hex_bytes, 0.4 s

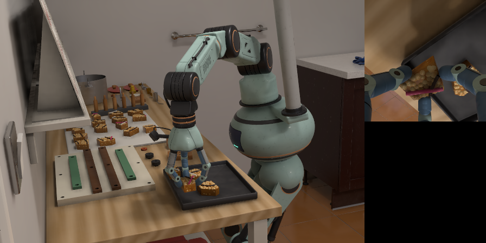R -13 492 1139, 0 100 0, 80 0 60, 41, tips 0 -28 147, 24 14 147, -25 14 147. Base. Camera 1418, -2 28 96, 100 6 0

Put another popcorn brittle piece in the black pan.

81B81A89B8138147FDD10800800800800800800800800800800800800
